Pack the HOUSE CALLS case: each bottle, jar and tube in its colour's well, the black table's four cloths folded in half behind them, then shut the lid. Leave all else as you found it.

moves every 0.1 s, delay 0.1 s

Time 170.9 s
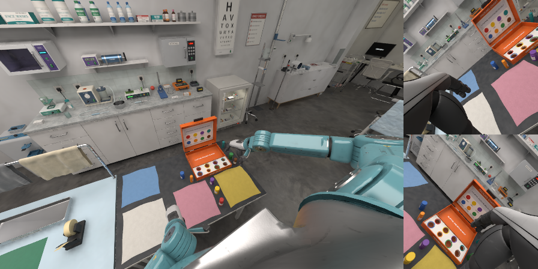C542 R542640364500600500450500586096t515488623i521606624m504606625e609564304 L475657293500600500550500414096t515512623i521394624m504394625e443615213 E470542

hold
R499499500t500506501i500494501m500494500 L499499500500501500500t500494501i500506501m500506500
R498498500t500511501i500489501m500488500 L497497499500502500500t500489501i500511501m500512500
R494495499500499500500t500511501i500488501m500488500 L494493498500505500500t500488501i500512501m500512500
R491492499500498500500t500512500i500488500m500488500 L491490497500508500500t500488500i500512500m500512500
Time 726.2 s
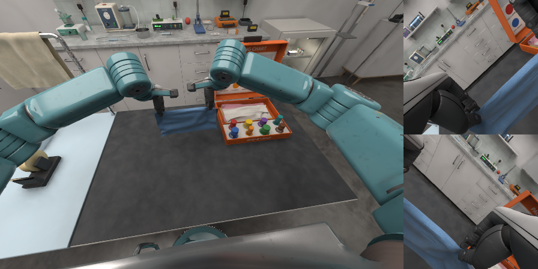C552 R506583353501600499485501599000t515532624i521546624m503544624e579552310 L461585345500600500515500401000t514463623i521453625m503454625e402552285 E492552

R497496519 L497496519
R498497519 L497497518
R498498518 L498497518
R498498516 L498498516
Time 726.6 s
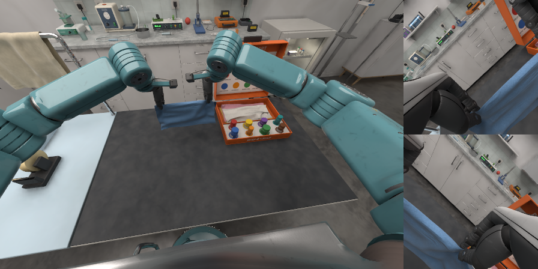C552 R505581361501600499486501599000t515532624i521546624m503544624e575551311 L460584353500600500515500401000t514463623i521453625m503454625e405550287 E492552

R498499513 L498499513
R499499508 L498499508
R499500505 L499499505
L500500503
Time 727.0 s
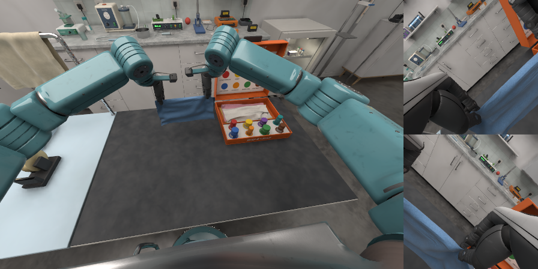C552 R504581366501600499485501599000t515532624i521546624m503544624e572550312 L459583359500600500515500401000t514463623i521453625m503454625e407550288 E492552

R500500501
hold
hold
B500497500
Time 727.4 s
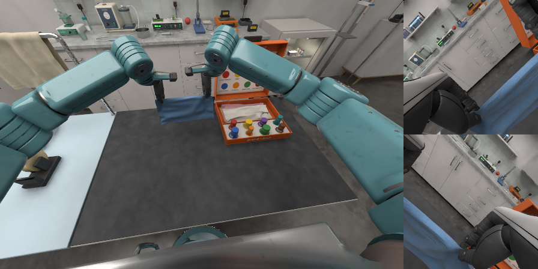C552 R504581367501600500485500599000t515532624i521546624m503544624e572550312 L459583359500600500515500401000t514463623i521453625m503454625e408550289 E492552

B500490500
B500479500
B500467500
B500456501
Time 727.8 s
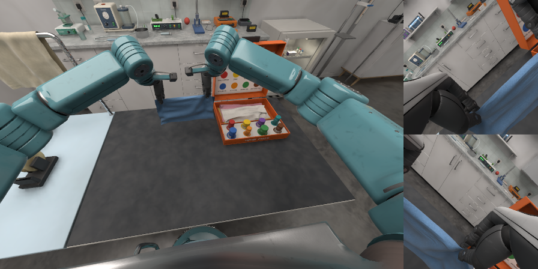C552 R505581367501600500486500599000t515532624i521546624m503544624e573550312 L460583359500600500515500401000t514463623i521453625m503454625e408550289 E492552

B500448501
B500442501
B500438501
B500435501
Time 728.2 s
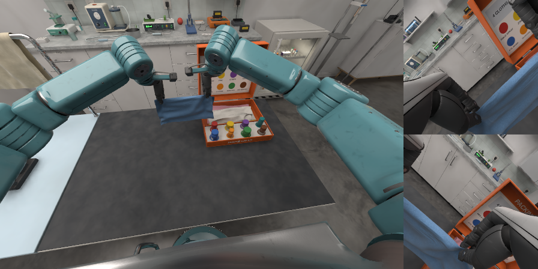C552 R504581367501600500486500599000t515532624i521546624m503544624e572550312 L459583359500600500515500401000t514463623i521453625m503454625e408550289 E492552

B500435500
B499437500
B499441501
B500446501
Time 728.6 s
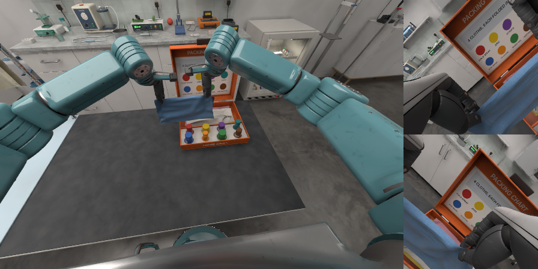C552 R504581367500600500486500599000t515532624i521546624m503544624e572550312 L459583359500600500515500401000t514463623i521453625m503454625e407550289 E492552

B500454501
B500463500
L498500499 B500473500
B500484500
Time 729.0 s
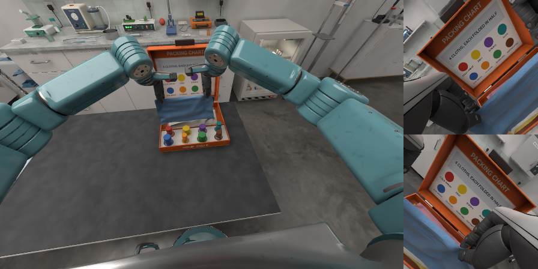C552 R504581367500600500486500599000t515532624i521546624m503544624e572550312 L459583359500600500515500401000t514463623i521453625m503454625e407550289 E492552

hold
hold
B500500500
hold
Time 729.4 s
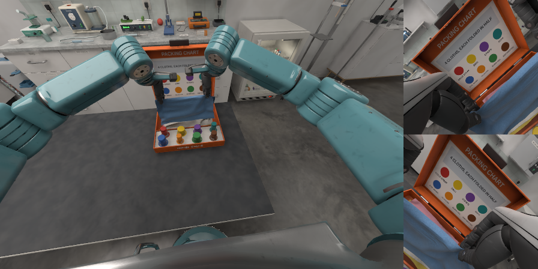C552 R504581367500600500486500599000t515532624i521546624m503544624e572550312 L459583359500600500515500401000t514463623i521453625m503454625e408550289 E492552

hold
hold
hold
R500501500 L500501500
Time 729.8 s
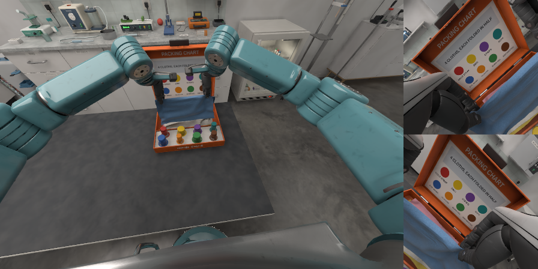C552 R504581367501600500486500599000t515532624i521546624m503544624e572550312 L459583359500600500515500401000t514463623i521453625m503454625e408550289 E492552

R500502500 L500502500
R499505500 L499504500
R499507500 L499506500
R499509499 L499509500
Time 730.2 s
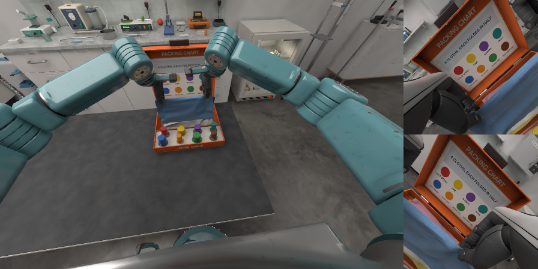C552 R504582367501600500486500599000t515532624i521546624m503544624e572550312 L459584359500600500515500401000t514463623i521453625m503454625e407550289 E492552

R499510499 L499511500
R499511500 L499512501500501500500
R499512500 L499512501
R500512500 L499512501
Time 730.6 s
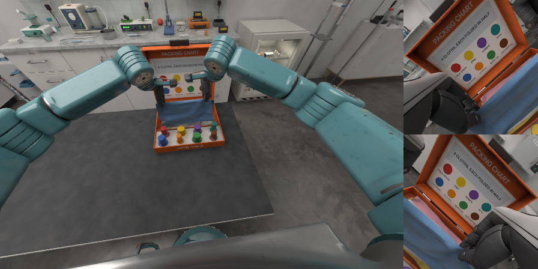C552 R504586367500600500486500599000t515532624i521546624m503544624e572553311 L459588359500600500514500401000t514463623i521453625m503454625e407552288 E492552

R500512500 L500512500
R500511501 L500511500
R500511502 L500511501
R500510504 L499510504
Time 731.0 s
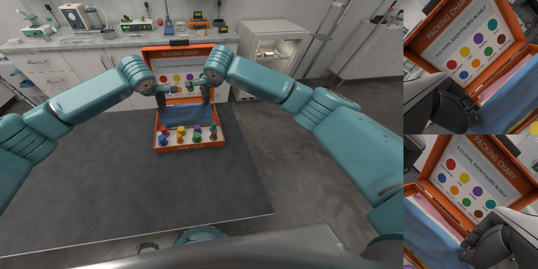C552 R504591367501600500486501599000t515532624i521546624m503544624e572555311 L459593360500600500514500401000t514463623i521453625m503454625e407555287 E492552

R499510506 L499510506
R499509507501500500500 L499509508
R499509508 L499509508501500500500
R499508508501500501500 L499508508
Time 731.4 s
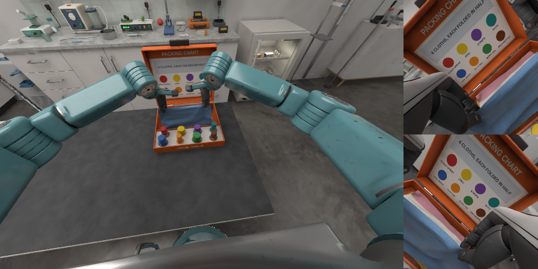C552 R503595369501600500486500599000t515532624i521546624m503544624e571557310 L458597362500600500514500401000t514463623i521453625m503454625e408557287 E492552

R499507508 L499507508501500500500
R499506508501500500500 L499506508
R499505507 L499505506501500500500
R499503504501500500500 L499503504
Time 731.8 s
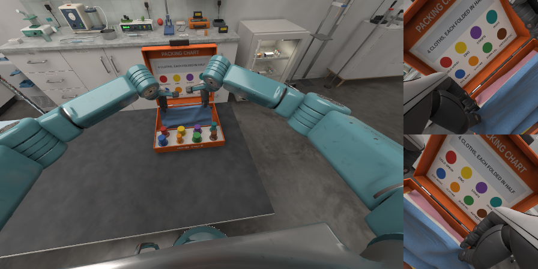C552 R503598373500600501486499599000t515532624i521546624m503544624e569558310 L458600365500600501514501401000t514463623i521453625m503454625e410558288 E492552

R499501502
R500501501 L500500501
hold
hold
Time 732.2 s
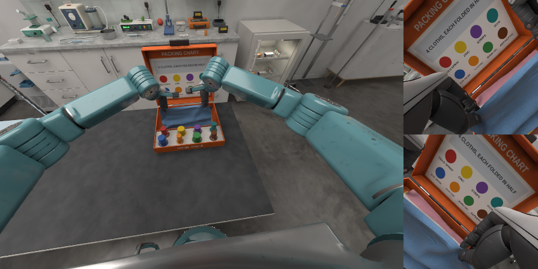C552 R502599374500600502486498599000t515532624i521546624m503544624e568559310 L458601367500600502514502401000t514463623i521453625m503454625e411558288 E492552

L500500500
hold
R500500501 L500501501
R500501502 L500502502
R500503504 L499503504501500500500
R499505507501500500500 L499504507
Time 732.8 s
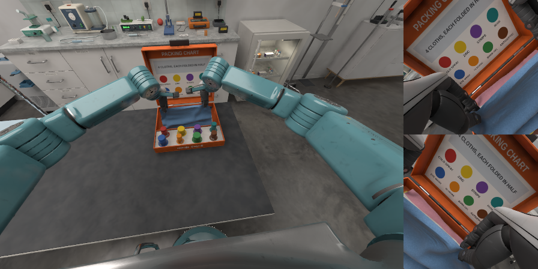C552 R503599375500600502486498599000t515532624i521546624m503544624e568559310 L458602367500600502514502401000t514463623i521453625m503454625e411558288 E492552

R499507509502500501500 L499506509501500500500
R500508511 L499507511502500500500
R499509511501500501500 L499508511
R498509511502500500500 L498508511502500500500
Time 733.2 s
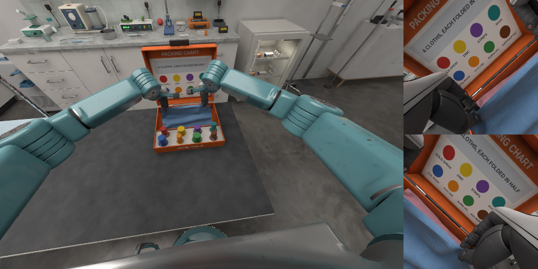C552 R502602379499600503486496599000t515532624i521546624m503544624e566559310 L457604371500600504514504401000t514463623i521453625m503454625e413559289 E492552

R499509511503500500500 L499508512502500501500
R499509511 L498509512503500501500
R499509511502500501500 L499509511503500500500
R498509511503500501500 L498510511503500500500
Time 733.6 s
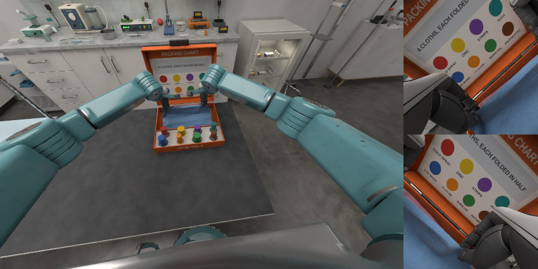C552 R501606384499600506486494599000t515532624i521546624m503544624e563561310 L457608376499600507514507401000t514463623i521453625m503454625e416560290 E492552

R499510511503500500500 L498509511503500500500
R499510511503500500500 L499510511503500501500e507500502
R498510510503500500500 L499510510
R499510510503500500500 L498509509503500500500
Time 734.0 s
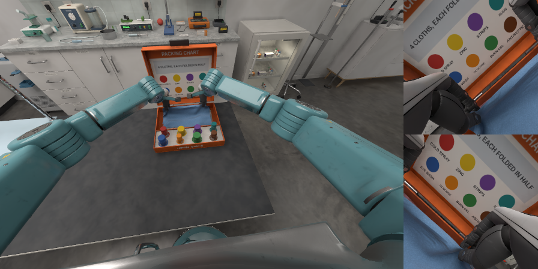C552 R501610388498599510486490598000t515532624i521546624m503544624e560562310 L456612381498599510514511401000t514463623i521453625m503454625e420561290 E492552

R499509508502500501500e493500500 L499509508
R499508506502501501500e495499500 L499508506502500500500
R499505504 L500505504
R499503502501500500500 L500503502
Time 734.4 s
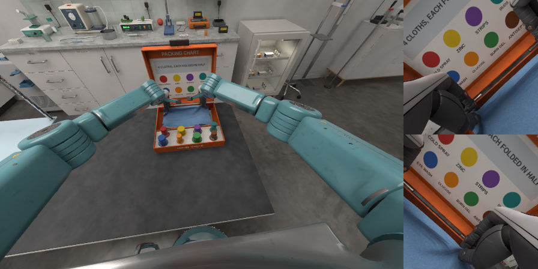C552 R500614392498599513487487598000t515532624i521546624m503544624e557562310 L455616384498599513514513402000t514463623i521453625m503454625e423562291 E492552

L500501501501500500500
hold
hold
hold
Rt503529489i497484491m502495496 Lt504474489i497517491m502507496
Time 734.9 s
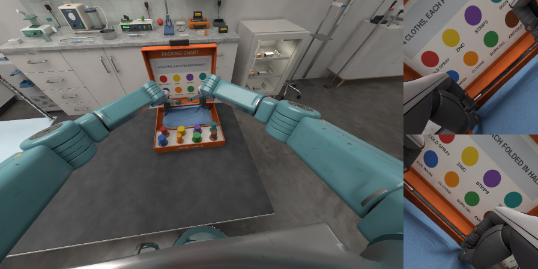C552 R500614392498599514487486598000t515532624i521546624m503544624e556563309 L456616385498599514514514402000t514463623i521453625m503454625e423563291 E492552

Rt501515495i499499498m500506499 Lt503489496i499502498m501495499
Rt500496500i500517502m500518501 Lt501508500i500483501m499478502
Rt499487500i500521501m499521501 Lt500516501i500478501m499480500
Rt500484501i499520500m500517500 Lt501519501i499480500m499485499
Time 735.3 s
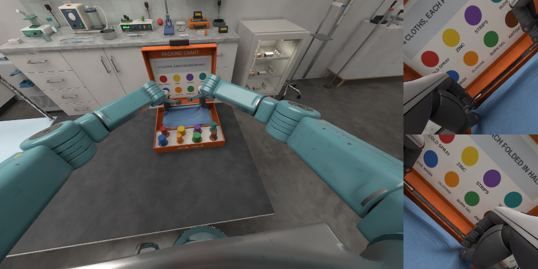C552 R500614392498599514487486598001t516535623i521551625m504552624e556563309 L456616385498599514514514402000t514462623i521449625m505446625e423563291 E492552

Rt500490501i500513500m500513501 Lt500511501i500487500m499490499
Lt500503500m499494500
Li500498500
Rm500501500
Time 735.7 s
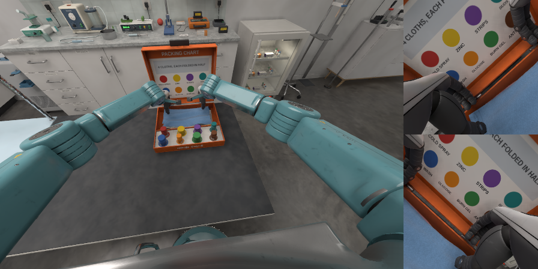C552 R500614392498599514487486598036t515521624i521572625m504571625e556563309 L456616385498599514514514402036t515479624i521428625m504428625e423563291 E492552

Rt500501500
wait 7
R500498501 L500498501
R500496502 L499495502
R500492502 L499491503
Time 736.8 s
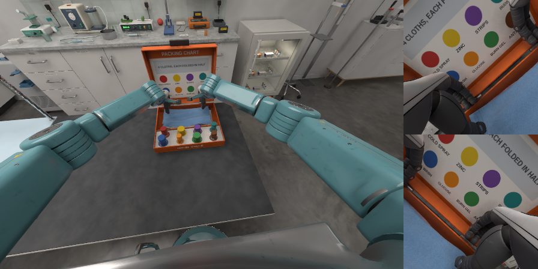C552 R500614392498599514487486598036t515521625i521572626m504572625e556562309 L456616385498599514514514402036t515479624i521428625m504428625e423563291 E492552

R500488500500499499500 L499487501499499500500
R501484498 L500482498
R502483495499500500500 L500480494498500500500
R502483492498500500500 L500482491
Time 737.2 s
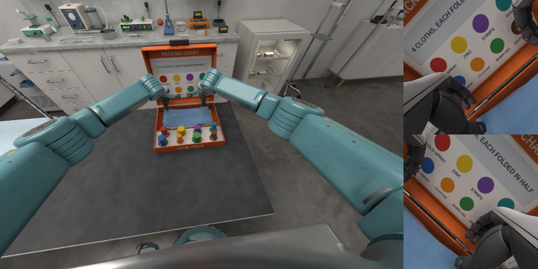C552 R500609392498599514486486598036t515521625i521572626m504572625e557561310 L455609385498599513515513402036t515479624i521428625m504428625e423560291 E492552

R503484489497500500500 L500483489498500500500
R503485487497500500500 L501484487497500500500
R503486485497500499500 L502485486497500500500
R503487484497500499500 L502487484497500500500
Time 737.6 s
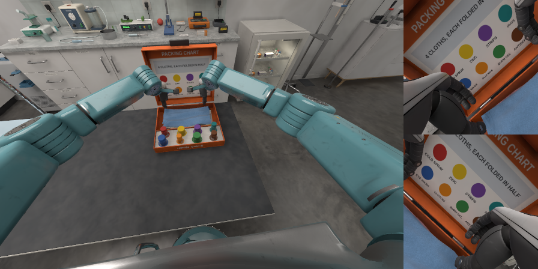C552 R502602387498599510486490598036t515521625i521572626m504572625e562559311 L456602380498600510514510402036t515479624i521428625m504428625e418558291 E492552

R503488483497500500500 L501488483497500500500
R503489483497500500500 L502488484497500499500
R504490483496500499500 L502489484496500499500e491493498
R503490483496500499500 L503490483496500499500e492492499
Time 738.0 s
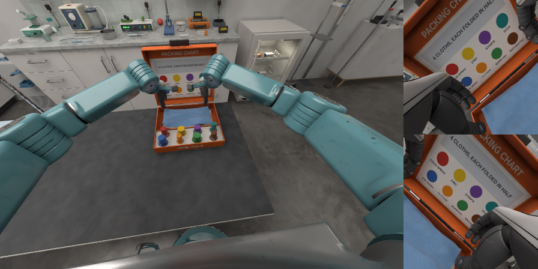C552 R503597380499600506486494599036t515521625i521572626m504572625e567558311 L456597373499600506514506401036t515479624i521428625m504428625e413556290 E492552

R503492483496500499500 L502491484496500500500
R503494485 L502494486497500500500
R503496489498500500500 L501496490498500500500
R501498493498500500500 L500498493498500500500
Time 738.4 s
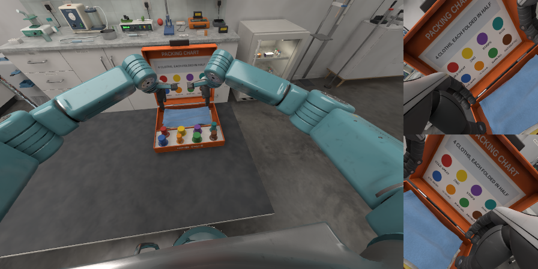C552 R504594373500600502486498599036t515521625i521572626m504572625e570557311 L457594366500600502514502401036t515479624i521428625m504428625e410554289 E492552

R500499496 L500499496
L500499499
hold
hold
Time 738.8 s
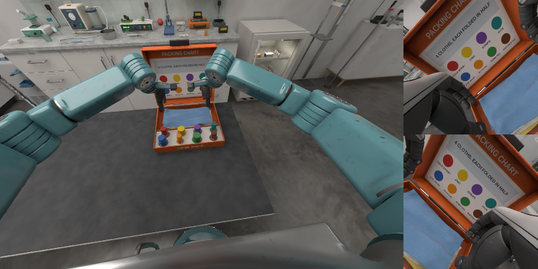C552 R505593371500600501486499599036t515521625i521572626m504572625e571557310 L457593365500600500514500401036t515479624i521428625m504428625e409554288 E492552

hold
R499497501t500495500i500504500m500504500 L499499498t500506500i500494500m500494500
R498493501501500500500t500490500i500510500m500510500 L497497495501501500500t500511500i500489500m500489500
R497487501503500500500t500485500i500515500m500515500e501492502 L492495491503503500500t500516500i500485500m500485500
R496482501505500501500t500483500i500517500m500517500 L488493487504504500500t500518500i500483500m500483500
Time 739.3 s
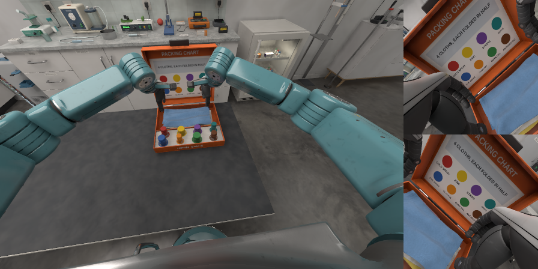C552 R504592372500600501486499599044t515517625i521577626m504577626e571556311 L457593364500600501514501401046t515484624i521422625m504422625e408554288 E492552

R494474502507500501500t500482500i500516500m500517500 L484490482505505500500t500518500i500483500m500482500
R493469502508500501500t500482499i500514500m500517500 L481488478506507500500t501515500i500486500m500482500
R492466502509500501500t500487498i500510499m500513499 L479488476507508500500t500512499i500491500
R491467502509500502500i500507498 L479490476507508500500i500494499
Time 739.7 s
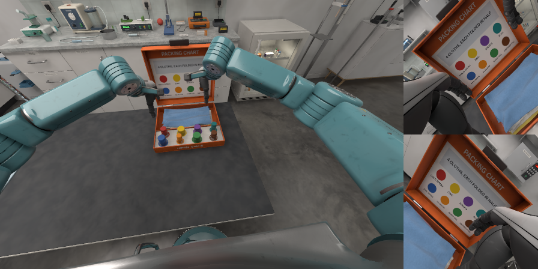C552 R502582373499599510486490598088t515495625i521598626m504598626e571552312 L451589357500600509506509401091t515506624i521400625m504400625e397554281 E492552

R490468505509500502500t500497499 L481492478506508499500t500503499
R489470507509500501500 L483494480506508498500
R486472510509500501500e488485503 L484496480507509498500
R484473512509500501500 L484497480507509498500
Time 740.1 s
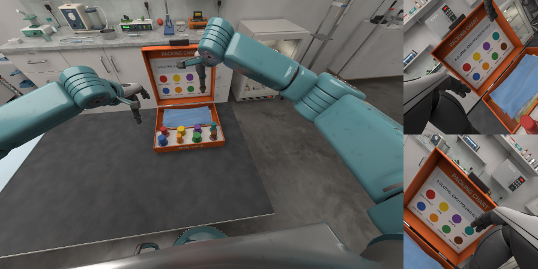C552 R498568375497597523486476596096t515488623i521605624m504606625e568547313 L443585348502598519494519402096t515512623i521394624m504394625e384554269 E492552

R483474513509500501500 L484496480507509498500
R483475514508500501500 L484496480507509498500
R483477516508500501500 L484497480507509498500
R483480518508500501500 L484497480507509498500
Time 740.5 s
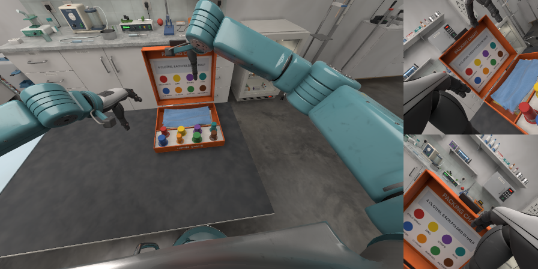C552 R491557381495594535487465593096t515488623i521605624m504606625e562542314 L436583340508595529482530406096t515512623i521394624m504394625e374553254 E492552

R484487522506500501500 L484496481507509498500
R485492527 L483496481507509498500
R485496530502500501500 L484497480507509498500
R486498530502500501500 L484497481507509498500
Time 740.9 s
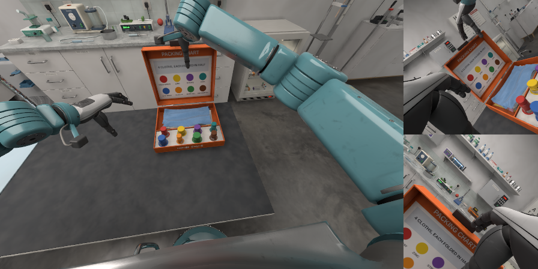C552 R484551391494591542487457590096t515488623i521605624m504606625e552538314 L429581332515591538471540413096t515512623i521394624m504394625e367549237 E492552

R489501526501500500500 L487497484506508498500
R493503521499500500500e473488492 L489498487504506499500
R496504514499500500500e480488494 L493499492503504499500
R499503509e488492496 L496499495502502499500
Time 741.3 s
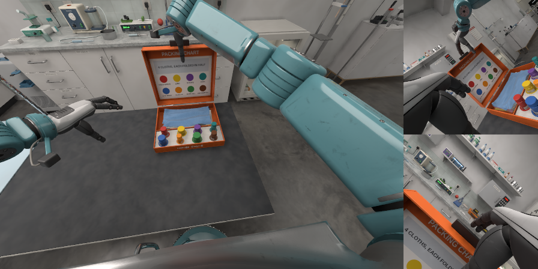C552 R479551402494591542487457590096t515488623i521605624m504606625e538533311 L424580325521587543462548421096t515512623i521394624m504394625e365543225 E492552

R500501504500500500500 L498499498501501500500
hold
R500500500
hold
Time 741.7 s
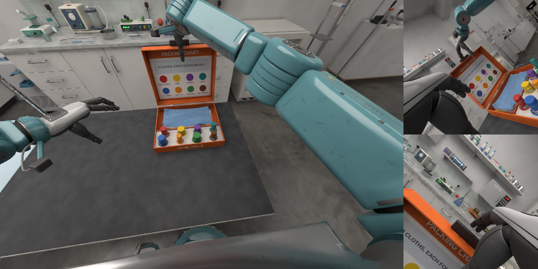C552 R479551404494591542487458590096t515488623i521605624m504606625e535531310 L423579323523586545461550423096t515512623i521394624m504394625e365541223 E492552

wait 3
R500501500499500500500
R500502500
R500504499499500500500
R500506498498500500500e501497501
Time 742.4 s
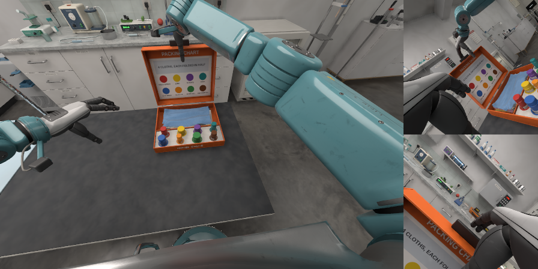C552 R479552404494591541487459590096t515488623i521605624m504606625e534531309 L423579323523587545461550423096t515512623i521394624m504394625e365541223 E492552

R501507497496500500500
R501506496496500500500
R501503493495500499500
R501499492495500499500e504493499
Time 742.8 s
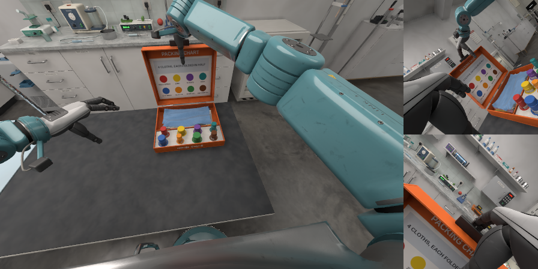C552 R479554402494593537487463592096t515488623i521605624m504606625e535531310 L423579323523587545461550423096t515512623i521394624m504394625e365541223 E492552

R501496491496500499500e504491501
R501496490496500499500e505492501
R501496490495500500500e505493500
R501496490495500500500e505493500
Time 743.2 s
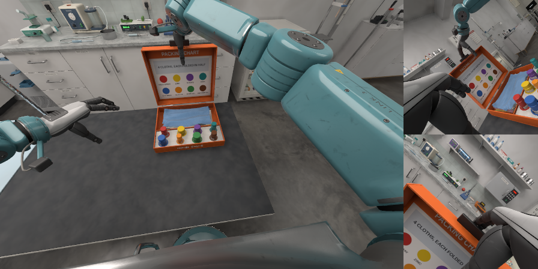C552 R479553398496595531487469594096t515488623i521608623m504606625e537528310 L423579323523587545461550423096t515512623i521394624m504394625e365541223 E492552

R501496490496500499500i499497501e504494500
R502497490496500499500i499496501
R502496491495500499500
R502496491495500500500i500495501
